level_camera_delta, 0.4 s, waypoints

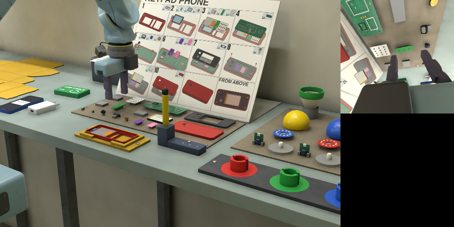R -129 371 1224, 0 100 0, -59 0 -81, 47. Base. Camera 421, -1 34 94, 100 2 0

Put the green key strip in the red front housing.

R501509507500500500500
